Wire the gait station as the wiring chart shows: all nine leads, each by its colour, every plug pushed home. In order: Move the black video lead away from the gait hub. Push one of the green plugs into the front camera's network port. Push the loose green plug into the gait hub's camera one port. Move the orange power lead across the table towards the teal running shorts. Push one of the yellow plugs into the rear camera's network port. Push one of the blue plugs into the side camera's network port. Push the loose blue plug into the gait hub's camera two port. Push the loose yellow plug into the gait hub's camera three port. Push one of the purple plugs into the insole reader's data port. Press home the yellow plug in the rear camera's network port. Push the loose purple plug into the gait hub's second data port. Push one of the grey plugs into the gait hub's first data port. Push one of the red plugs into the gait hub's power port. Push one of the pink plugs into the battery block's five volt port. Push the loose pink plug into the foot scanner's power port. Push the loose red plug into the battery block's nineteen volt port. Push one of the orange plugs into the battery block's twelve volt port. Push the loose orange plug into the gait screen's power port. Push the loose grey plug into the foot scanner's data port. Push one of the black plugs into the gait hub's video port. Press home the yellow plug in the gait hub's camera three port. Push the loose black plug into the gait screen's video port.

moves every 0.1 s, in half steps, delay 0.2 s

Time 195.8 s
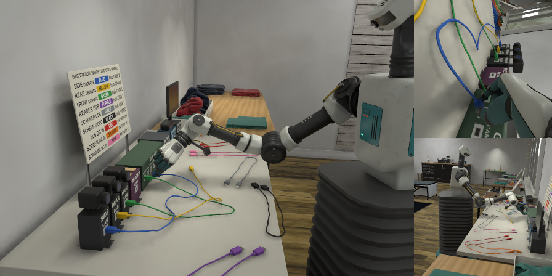C517 R459617532433574506488498401001t514535624i517556626m506545562r490543555l478542551e569592540

hold
hold
hold
hold
hold
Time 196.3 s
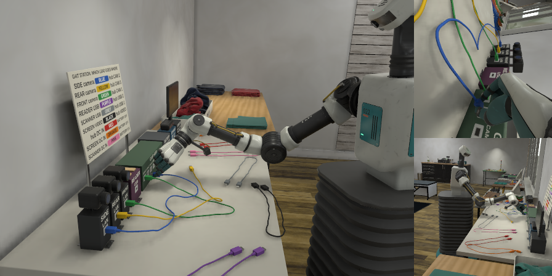C517 R459617532433574506488498401001t516535624i517557626m506545562r490543555l478542551e569592540

hold
hold
hold
hold
hold
hold
